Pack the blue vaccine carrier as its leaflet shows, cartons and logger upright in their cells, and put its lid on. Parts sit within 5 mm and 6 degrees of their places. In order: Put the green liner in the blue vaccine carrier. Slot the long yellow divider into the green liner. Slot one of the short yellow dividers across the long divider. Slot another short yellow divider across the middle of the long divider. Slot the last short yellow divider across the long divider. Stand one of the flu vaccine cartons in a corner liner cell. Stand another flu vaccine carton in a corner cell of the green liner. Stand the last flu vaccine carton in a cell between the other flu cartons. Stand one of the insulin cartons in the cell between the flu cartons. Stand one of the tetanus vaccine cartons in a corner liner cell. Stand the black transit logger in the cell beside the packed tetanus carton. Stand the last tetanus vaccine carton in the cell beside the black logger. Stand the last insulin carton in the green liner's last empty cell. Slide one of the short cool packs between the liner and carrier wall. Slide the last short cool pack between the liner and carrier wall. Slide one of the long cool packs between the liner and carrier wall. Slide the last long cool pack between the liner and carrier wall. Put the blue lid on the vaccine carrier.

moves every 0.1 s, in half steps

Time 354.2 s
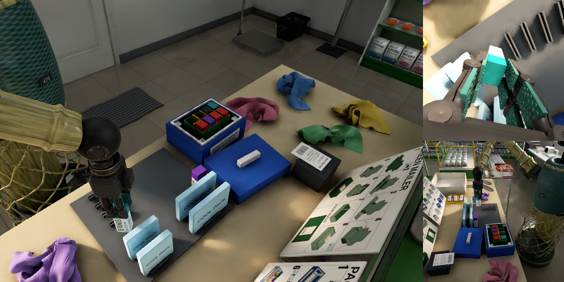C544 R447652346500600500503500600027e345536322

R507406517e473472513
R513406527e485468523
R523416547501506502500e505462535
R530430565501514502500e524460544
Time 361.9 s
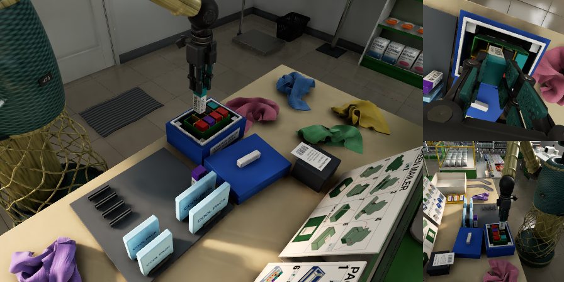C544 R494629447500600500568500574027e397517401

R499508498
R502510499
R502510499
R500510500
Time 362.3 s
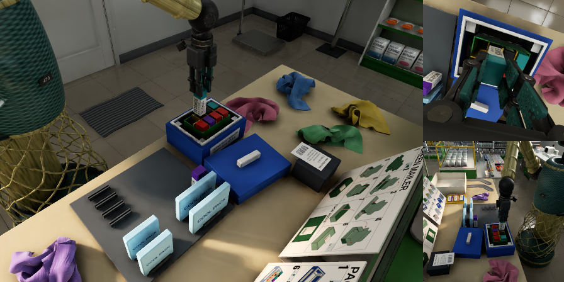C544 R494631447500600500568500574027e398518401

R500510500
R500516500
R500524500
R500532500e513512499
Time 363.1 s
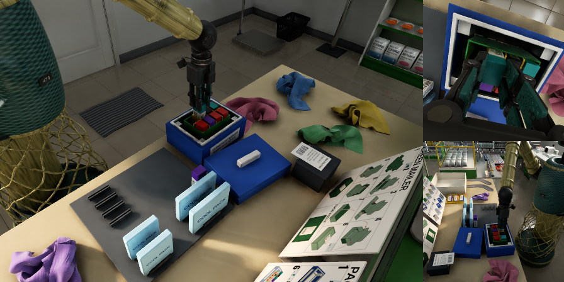C544 R494647447499600500568500573027e403523402

R499546503e517516506
R498532501e514512503
R498520501e507508501
R500508500e503504501
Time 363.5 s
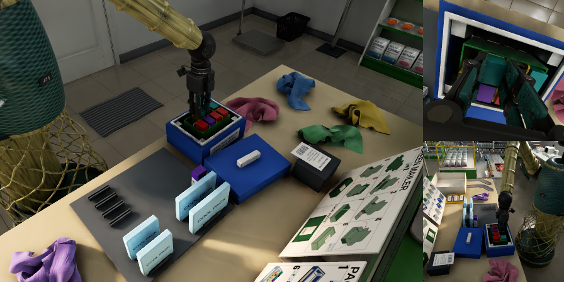C544 R494654447500600500568500573027e406526403

R500502500
hold
hold
R500500500500500500510
R500500500500500500507
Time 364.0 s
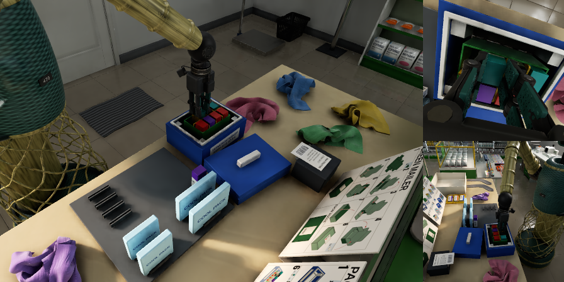C544 R494654447500600500568500573032e407527403

hold
hold
R500488500
R499472496
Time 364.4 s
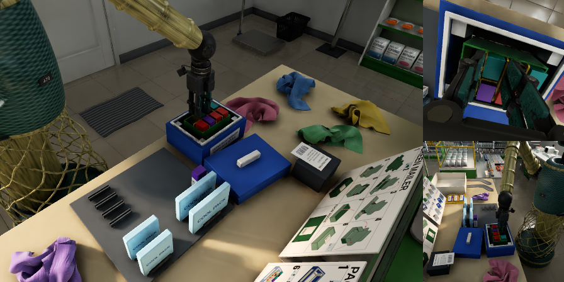C544 R494653447500600500568500573034e406526403

R499464477500502500500
R500470442e479488459
R503484415500502500507e481496443
R502496402500504500500e484500438
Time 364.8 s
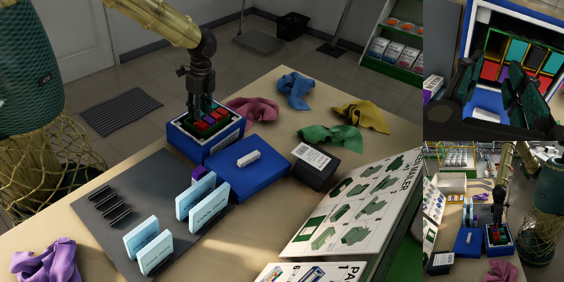C544 R494647433500600501569500572041e402524395

R502502402e484502439
R502502402e486506443
R502502402500502500500e484506444
R501502400500504500500e483508447
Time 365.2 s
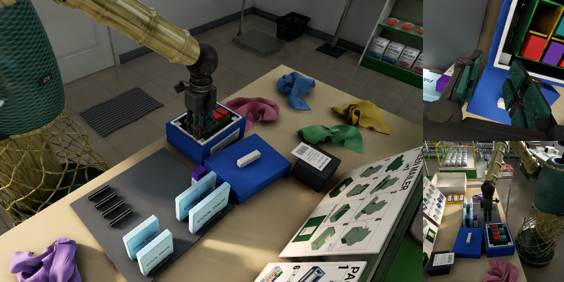C544 R495648412500600501570499571041e399525382

R500502403498504501500e483510447
R500502403
R502502409497502499500
R502506419499504498500
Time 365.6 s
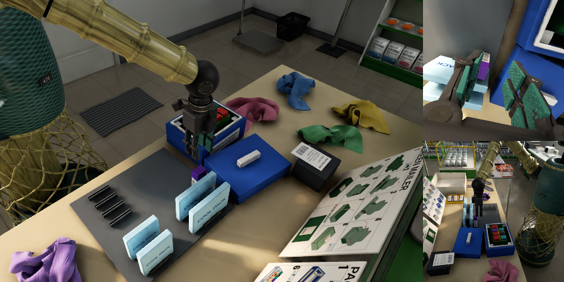C544 R495648391500600500572500569041e395527371

R500510442
R500516468
R501514487
hold
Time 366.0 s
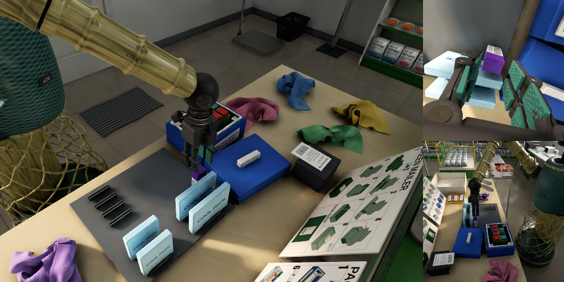C544 R495651385500600501573499569041e395529367

hold
hold
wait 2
R501500502
Re502504495
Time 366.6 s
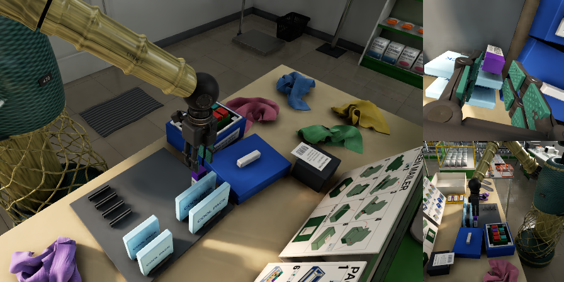C544 R495651385500600500573500569041e395529367

R501500502
hold
hold
R499518503
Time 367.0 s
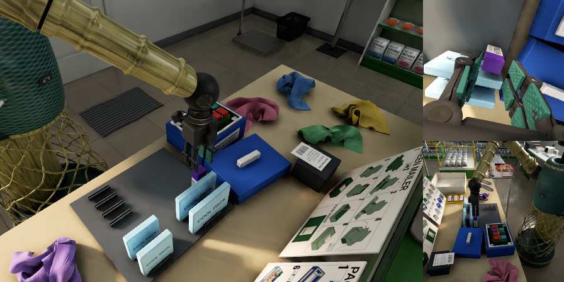C544 R495651385500600500573500569041e395529367

R498536501
R500544500501500502500
R500536500
R498524501
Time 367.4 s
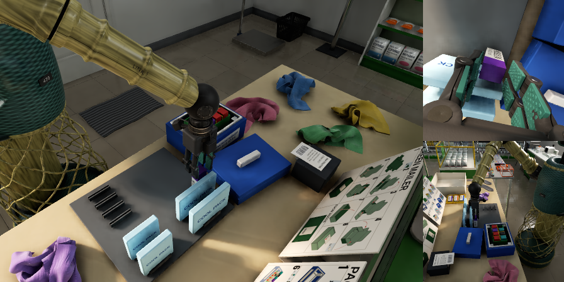C544 R495659385500600501573500569041e398533367

R498514501500500500487
R500506500
hold
hold
R500498500
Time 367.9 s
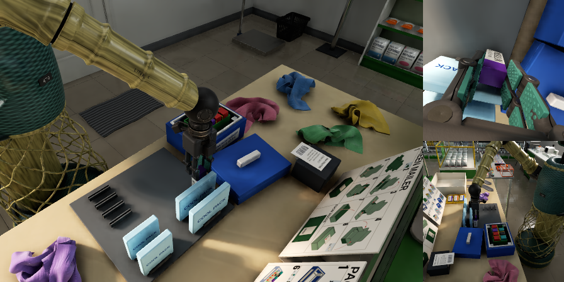C544 R495661385499600501573500569035e399534367

R500484500e491494495
R500464500499500498504e483486496
R500436500e474474500
R499416503e468468502
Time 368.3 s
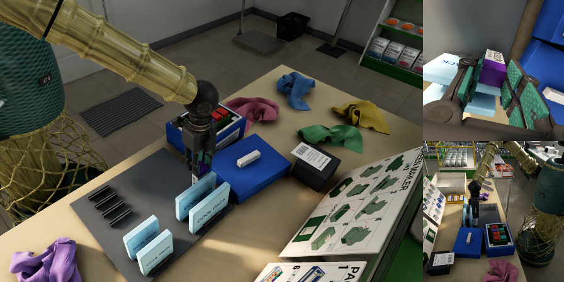C544 R495656385500600500573500569035e396531366

R501400502e465464503
R501400502e465466505
R498406512501494502500e470470506
R495422526501484502500e476476505
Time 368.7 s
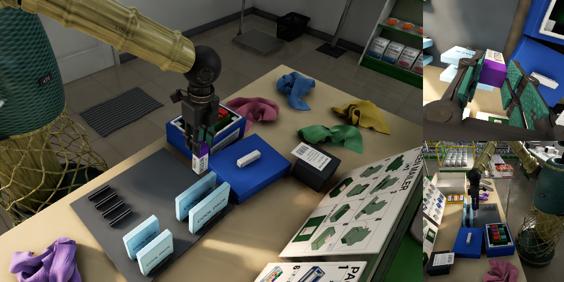C544 R495633386500600501571499570035e388523367

R496450543498466501500e488488503
R493478557498448501500
R490496566500440500500
R490500573502438499500
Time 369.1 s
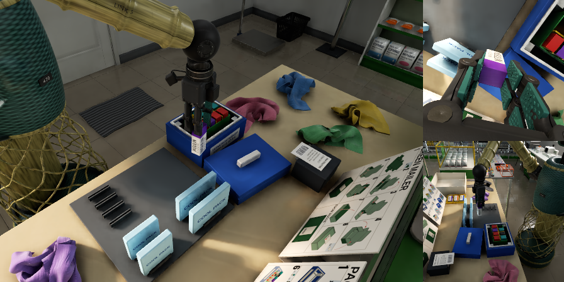C544 R493626397500600500544500590035e387522367

R490500573501438502500e511512496
R490500573501440502500e514514497
R490500573500440500500e514512499
R488500574500438500500
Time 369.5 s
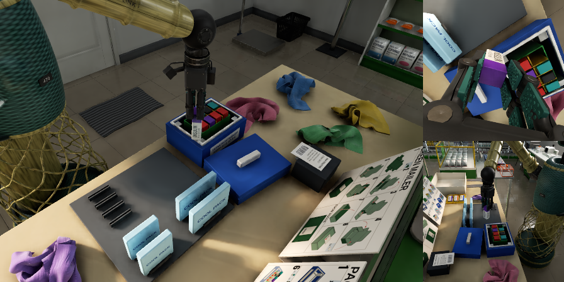C544 R491626411500600500505500600035e389524367

R488498574502438499500
R490500573503440501500
R490500571501440502500e521518504
R491502568500440500500e523520504
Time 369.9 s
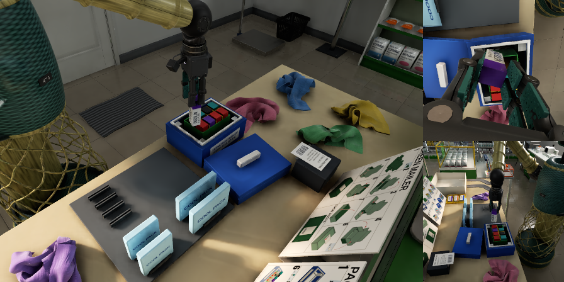C544 R489626428499600500454500589035e394527369

R491502559500444500500e520518503
R493506546500452500500
R494512533502470499500
R496516523
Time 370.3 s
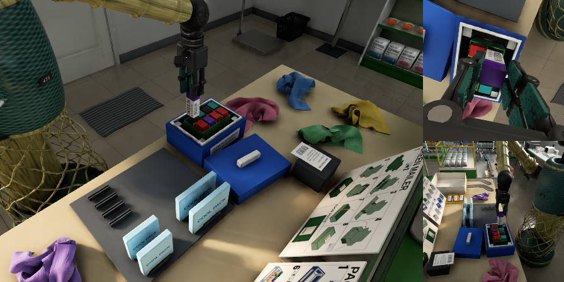C544 R487628438500600500427500568035e397530370

R498512512
R500504504
hold
hold
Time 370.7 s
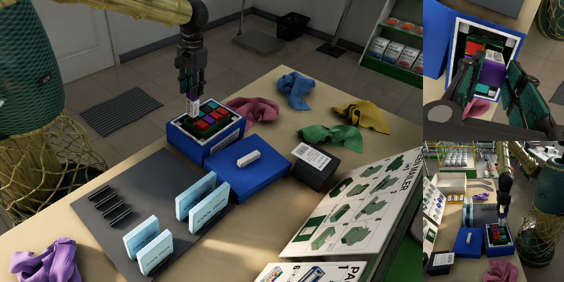C544 R487629440500600500427500568035e398530371

hold
hold
R500504500
R499508498
R499510498
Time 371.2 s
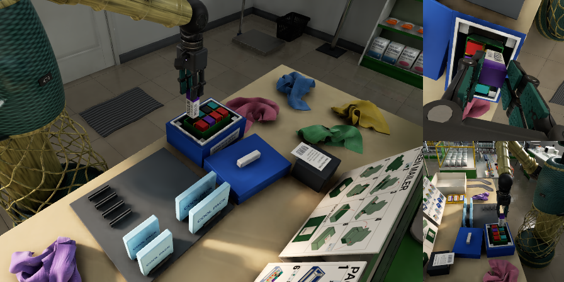C544 R487630440500600500427500568035e398531370

R499510498
R499508498
R499510498
R499516498
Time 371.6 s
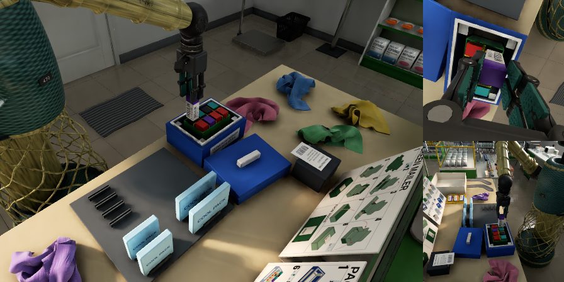C544 R487632439500600500427500568035e399531370

R500524500
R501532502e513514499
R499540503e516518498
R498552501e518520501
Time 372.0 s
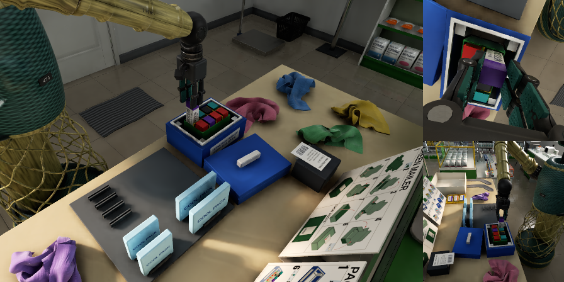C544 R487639439500600500427500568035e401534370

R498560501e521522504
R499556503e519522505
R500546504e517518504
R499532503
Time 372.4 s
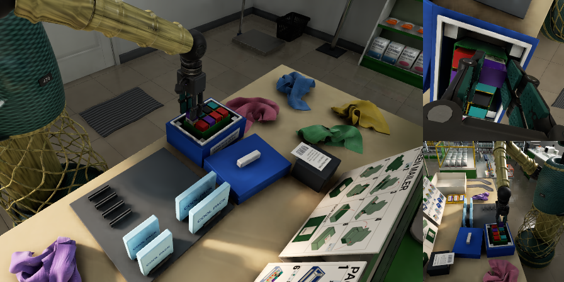C544 R487651440500600500427500568035e405538371

R500518500
R500508500
hold
R500500500
hold
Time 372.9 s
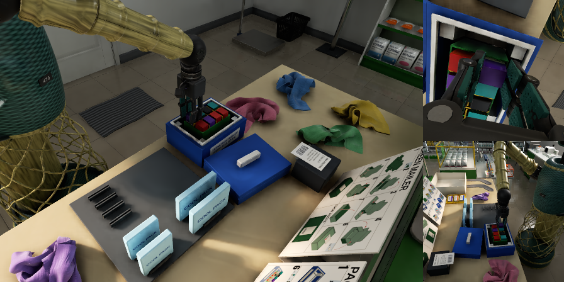C544 R487654440500600500427500568035e406539371

R500500500500500500510
R498500501500500500507
hold
hold
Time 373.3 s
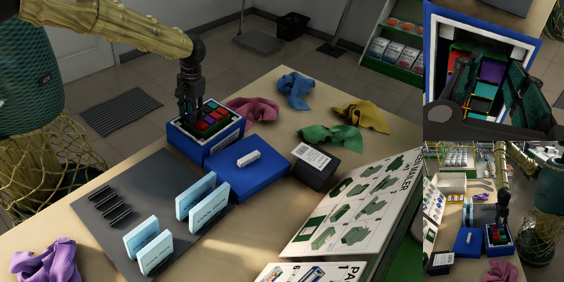C544 R487654440500600500427500568042e406539371

R500496500
R500478496
R496460484
R487464451e467486461
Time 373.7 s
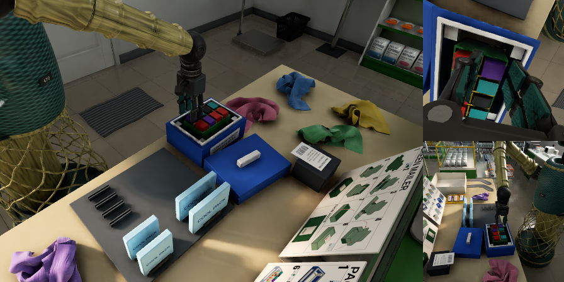C544 R487649438500600500427500568042e404537370

R479480416500500500490e458494437
R476494396e451500427
R475500394e450504428
R472500397e448506430
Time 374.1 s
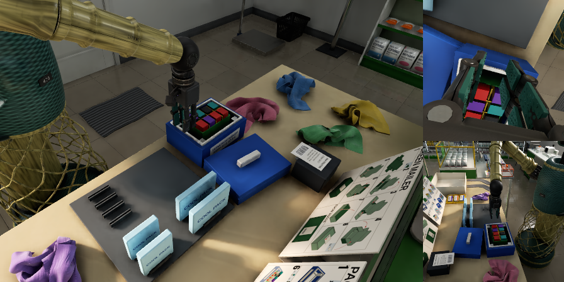C544 R482647418500600501427500568032e394537355

R474500396e447506433
R473502395e448508435
R475502394e447512437
R475500394e446514440
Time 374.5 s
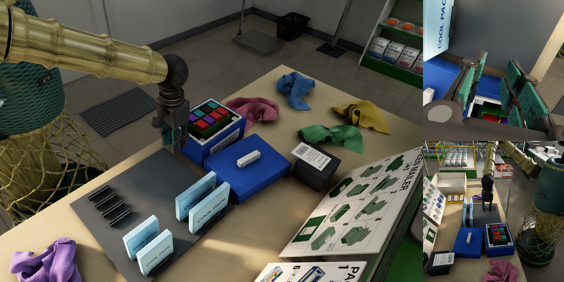C544 R476647395500600501427500568032e382539340

R474500396e445516442
R473502395e444516447
R473502395e445518449
R476500396498502501500e446520451
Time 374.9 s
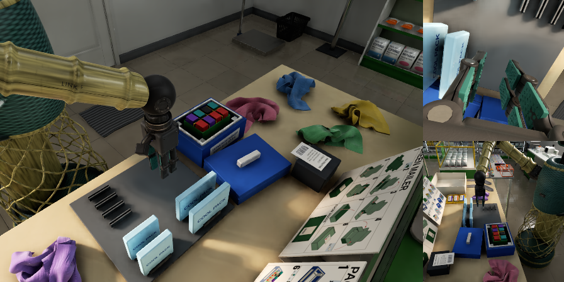C544 R470648372500600501427500568032e369542328

R476500396e447522454
R473502395e446522457
R474500398e448522461
R477500404e454522465
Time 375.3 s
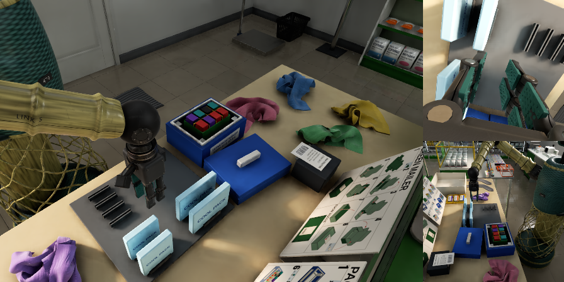C544 R464648349500600501427499569032e357548318

R480504418e463522472
R486512443
R493516471
R498510490
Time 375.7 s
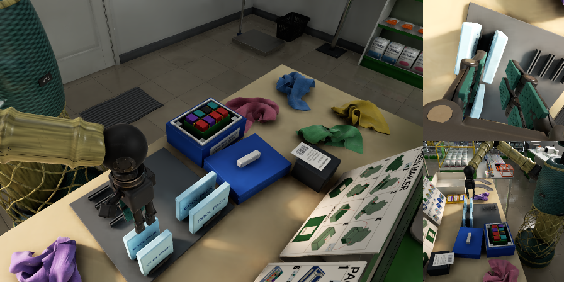C544 R461651336500600501427499569032e351552313

hold
hold
R499518503
R497536503500502500500
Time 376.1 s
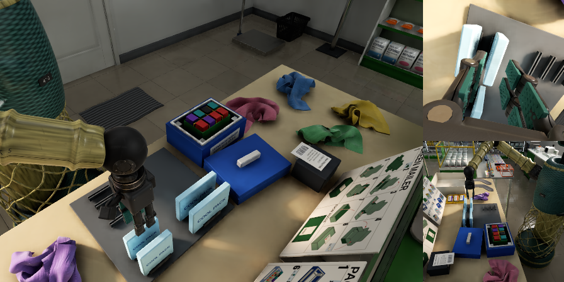C544 R461652336500600500428500569032e351552313

R499542503
R499534503500502500500e511514496
R499524503e507512495
R500514500e506508498
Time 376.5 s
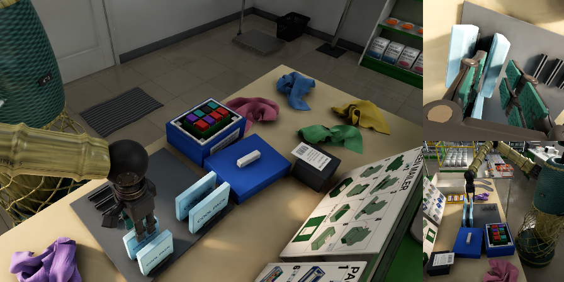C544 R461660336500600501429499570032e353554312

R500506500
hold
R499498503500500500478
hold
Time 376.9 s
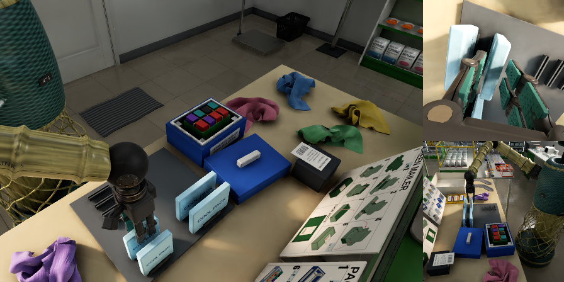C544 R461661336500600501429499570032e353555312

hold
hold
R500496500
R500480500
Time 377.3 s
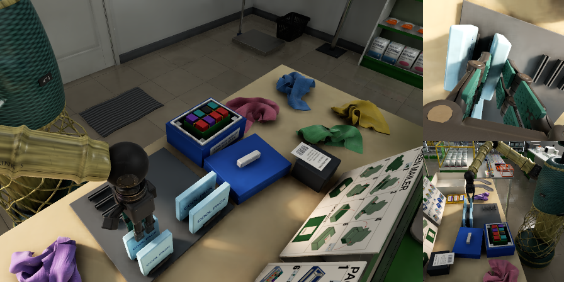C544 R461661336500600501429499570020e353555312

R500458500
R501430502e483480505
R501408504e477474507
R501394502e477468511
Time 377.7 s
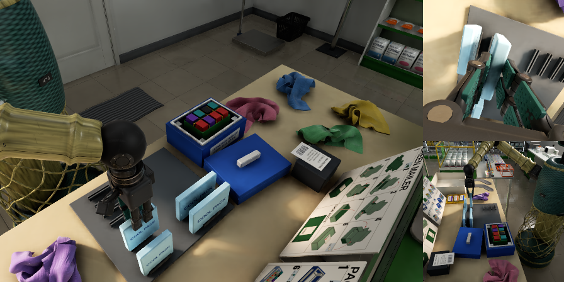C544 R461645336500600501428500570020e350551313

R501392504e480464514
R510404526498508501500e499460524
R523424551498518501500
R534458579501526502500
